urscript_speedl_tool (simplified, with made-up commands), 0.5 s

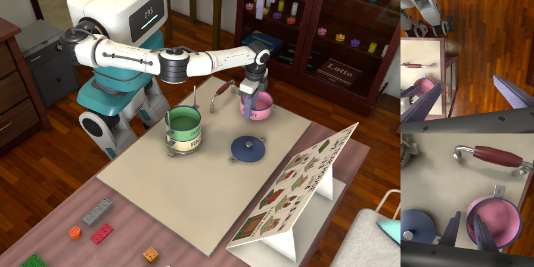R 181 959 1010, -1 100 0, 53 0 85, 32. L 247 707 1316, 0 100 0, 45 0 89, 128. Camera 1010, 0 73 68, 100 0 0

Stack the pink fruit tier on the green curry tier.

right: speedl(in_tool([0.000, 0.000, 0.001, 0.00, 0.00, 0.00]), a=5)
right: rq_move(254)
left: speedl(in_tool([0.000, 0.000, 0.000, 0.00, 0.00, 0.00]), a=5)
left: rq_move(0)
